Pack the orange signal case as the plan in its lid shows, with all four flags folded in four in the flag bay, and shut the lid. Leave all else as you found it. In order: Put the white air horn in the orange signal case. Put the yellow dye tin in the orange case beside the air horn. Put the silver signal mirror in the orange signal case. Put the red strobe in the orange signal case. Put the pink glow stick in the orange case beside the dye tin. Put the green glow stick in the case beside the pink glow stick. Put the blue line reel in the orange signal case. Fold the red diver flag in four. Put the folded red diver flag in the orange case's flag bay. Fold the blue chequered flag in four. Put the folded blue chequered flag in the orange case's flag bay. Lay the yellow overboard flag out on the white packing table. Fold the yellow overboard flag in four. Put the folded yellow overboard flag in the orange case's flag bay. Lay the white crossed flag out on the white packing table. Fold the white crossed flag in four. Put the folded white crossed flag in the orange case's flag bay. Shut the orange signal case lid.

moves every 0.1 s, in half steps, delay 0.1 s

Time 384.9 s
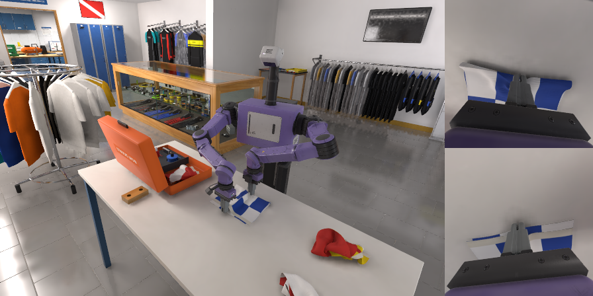C524 R508686490500600500430501571003e475627568 L543686526500600500571500430002e610600487

R500428500 L501428502e515454503
R500424500 L501426502e512458505
R500424500 L501426502e515454505
R500424500 L501424502499500498500e515456505
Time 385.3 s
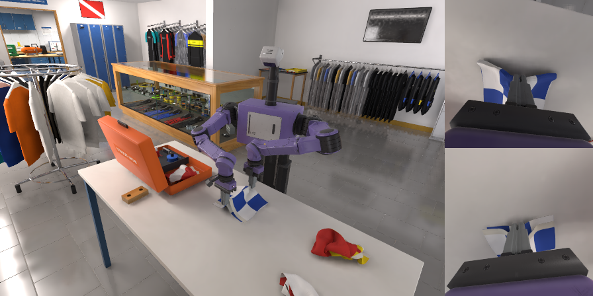C524 R508675490500600499430501571003e474622567 L543675526500600500571500430002e612594488

R501426502 L501424502e513458506
R501426502 L501426502
R501430502e499466491 L501432502
R500438500 L500440500
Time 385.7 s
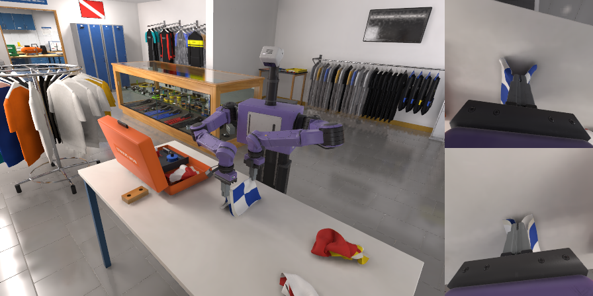C524 R508664490500600500430501571003e472616567 L543663527500600499571500430002e614587488

R500452500 L500452500
R500466500 L500466500
R500480500 L500480500
hold
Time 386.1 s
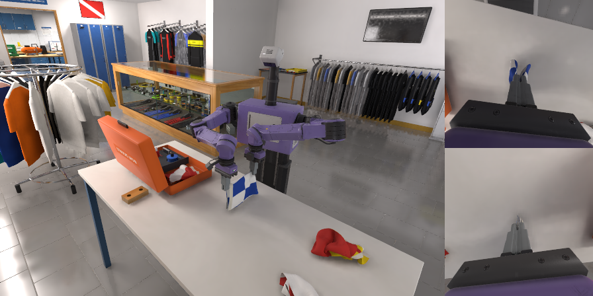C524 R508656490500600500430500571003e472612566 L543656527500600499571500430002e616582490

hold
hold
hold
L501500502
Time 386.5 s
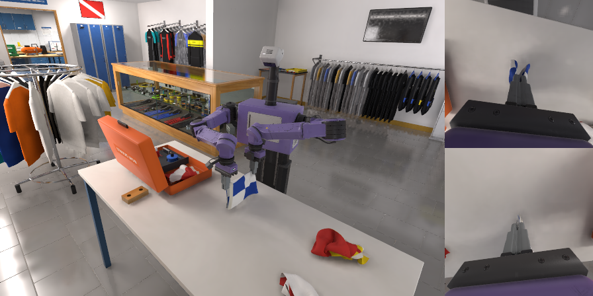C524 R508655490500600500430500571003e472611566 L543655526500600500571500430002e616581490

hold
hold
hold
hold
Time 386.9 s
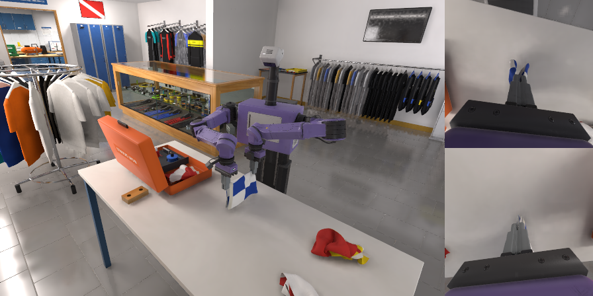C524 R508655490500600500430500571003e472611566 L543655527500600499571499430002e616581490

hold
hold
hold
hold
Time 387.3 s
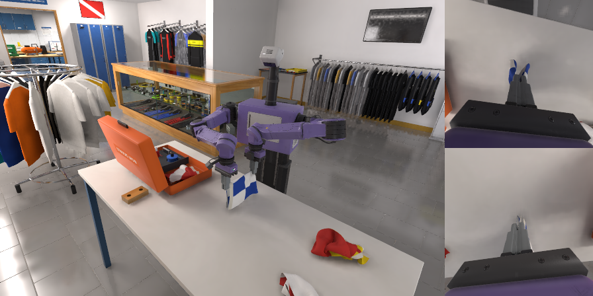C524 R508655490500600500430500571003e472611566 L543655527500600499571499430002e616581490

hold
hold
hold
hold
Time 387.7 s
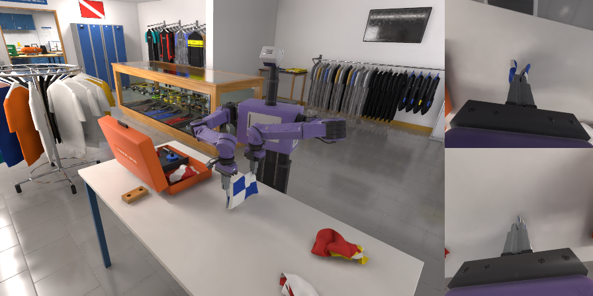C524 R508655490500600500430500571003e472611566 L543655527500600499571499430002e616581490

hold
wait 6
R500494500 L500494500
R500482500e502484499 L500482500e502486499
R500464500e502466499 L500464500e502468499
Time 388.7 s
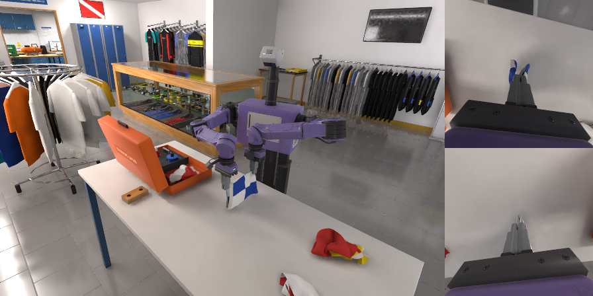C524 R508655490500600500430500571003e472611566 L543655527500600499571499430002e616581490

R500444500e502448499 L500444500e503450501
R501436502e502440499 L501436502e503442501
R501434502e502438499 L501434502e503438501
R501436502e502438499 L501436502e501438502
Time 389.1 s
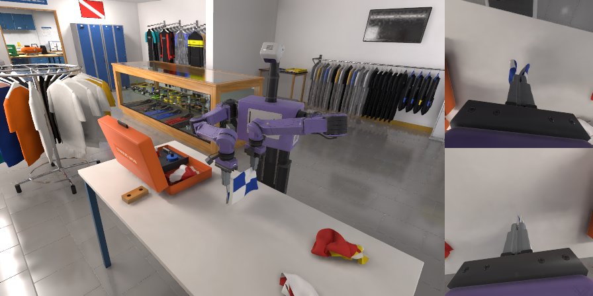C524 R508648490500600500430500571003e472605566 L543648526500600499571499430002e616575490

R500442500e502442499 L500442500e500442500
R500456500e502450499 L500456500e498450497
hold
hold
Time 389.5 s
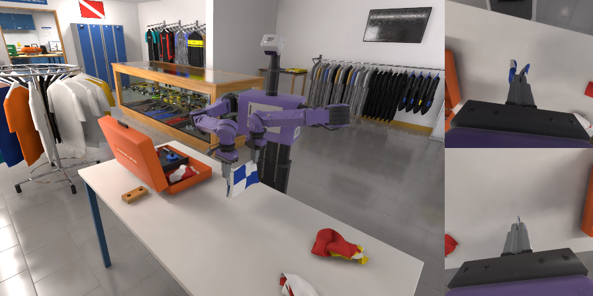C524 R508639490500600500430500571003e472596566 L543639527500600499571499430002e616566490

hold
hold
hold
hold
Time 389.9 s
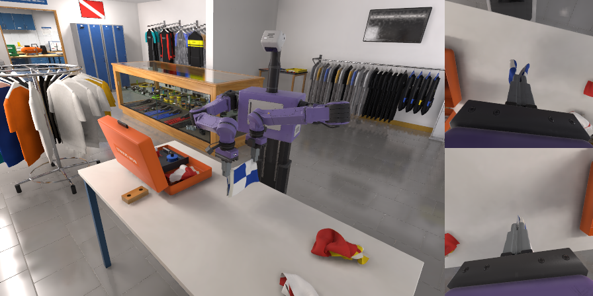C524 R508638490500600500430500571003e472594566 L543638527500600500571500430002e616564490

B500500493
B500500481
R498500501 L498500501 B500500465
R494500501 B500500452
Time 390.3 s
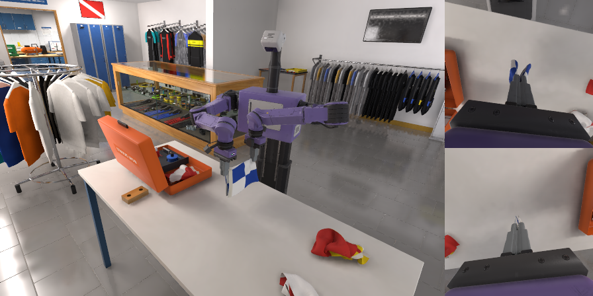C524 R505638492500600500432500573003e472594568 L541638527500600500569500428002e614564489

L495500503 B500500440
R495500503 B500500431
B500500424
R500498503 B500500420
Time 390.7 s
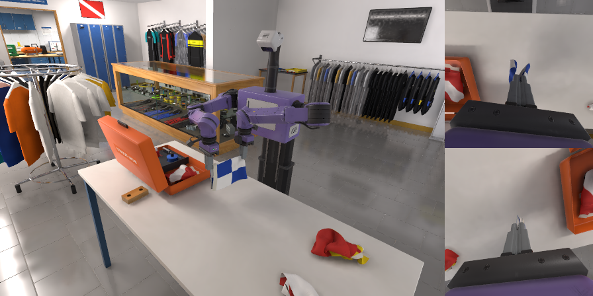C524 R485638506500600500445500584003e467594585 L528638535500600499556500417002e595564485

B500500418
B500500420
B500500424
B500500431
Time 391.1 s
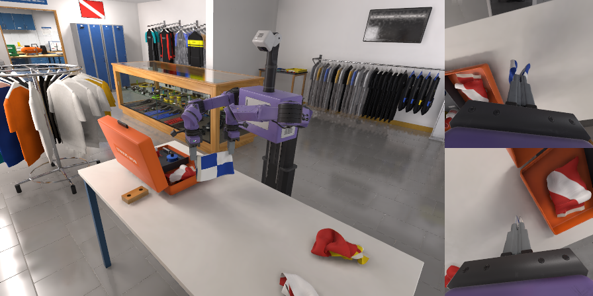C524 R465638530500600500465500594003e464594610 L513638548500600499536499407002e567564484

B500500441
B500500453
R502500496 B500500466
B500500480
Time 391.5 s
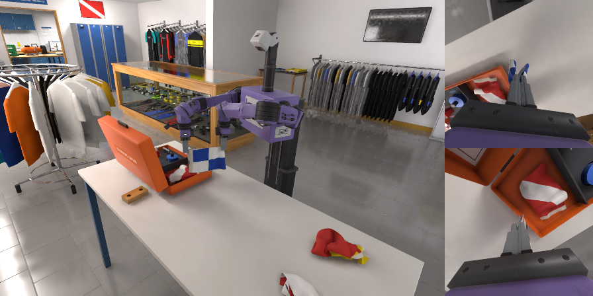C524 R455638548500600499481501598003e467594630 L504638559500600499521499402002e546564487

hold
R502500496
hold
hold
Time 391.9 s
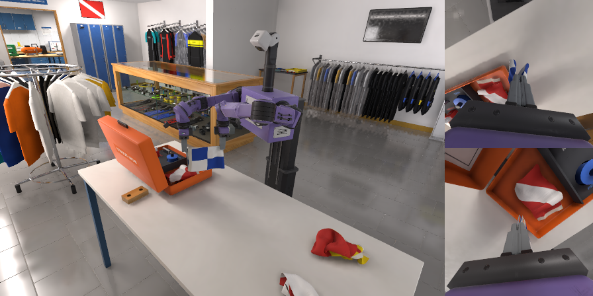C524 R453638551500600500483500599003e468594633 L503638560500600499518499402002e542564489

hold
L500500500
hold
hold
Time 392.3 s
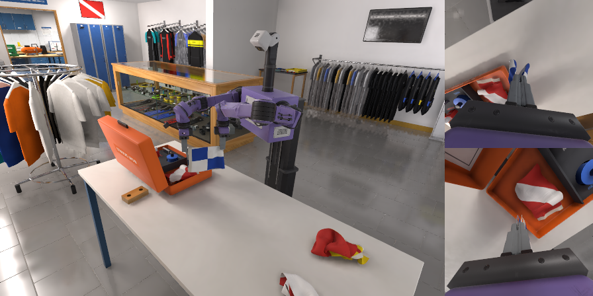C524 R453638551500600500483500599003e468594633 L503638560500600499519499402002e542564488

hold
hold
hold
hold
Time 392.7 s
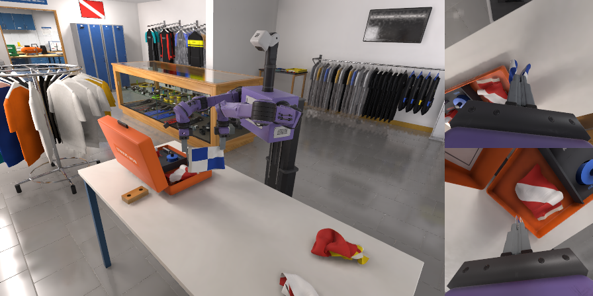C524 R454638551500600500483500599003e468594633 L504638560500600499519499402002e542564488

hold
hold
hold
hold
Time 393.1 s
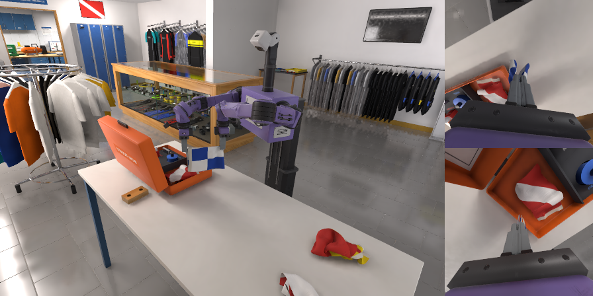C524 R454638551500600500483500599003e468594633 L504638560500600499519499402002e542564488

hold
hold
hold
hold
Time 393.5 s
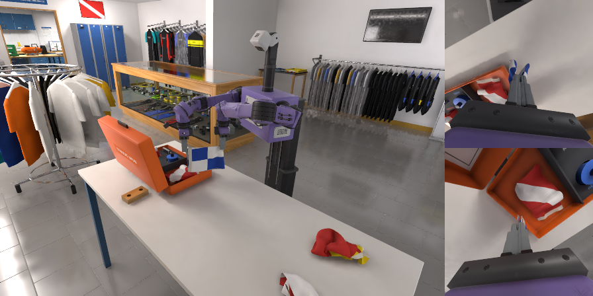C524 R454638551500600500483500599003e468594633 L504638560500600499519499402002e542564488

hold
hold
hold
hold
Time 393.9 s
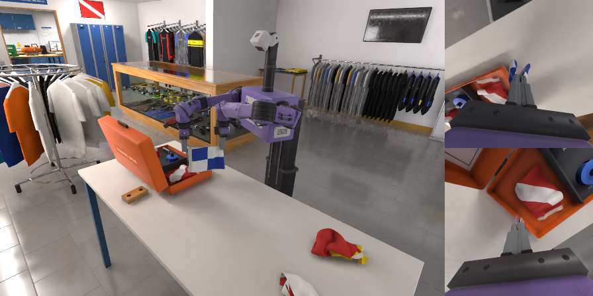C524 R454638551500600500483500599003e468594633 L504638560500600499519499402002e542564488

hold
hold
hold
hold
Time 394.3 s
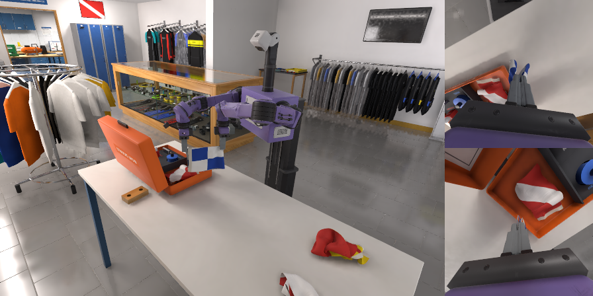C524 R454638551500600500483500599003e468594633 L504638560500600499519499402002e542564488

hold
L499500502
R495500502502498501500 L494500504502498501500
R489498504503496503500 L487498509504496502500
R480498506504492506500 L476498520505492503500
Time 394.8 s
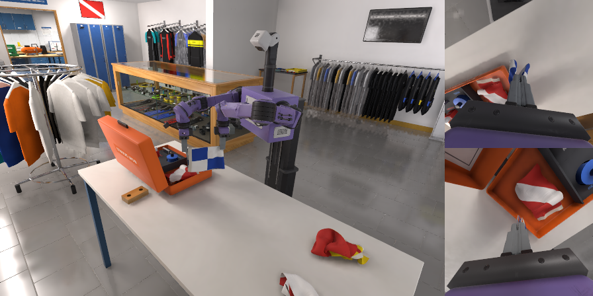C524 R453638551500600500483500598003e468594633 L503638560500600500519500402002e542564488

R470496508507490510500 L462496531509490504500
R459496512508486512500 L448494542511486505500e470508522
R452494513511484514500 L438494549515484507500e466512526
R447494515512482517500 L434494553516482508500e462516529
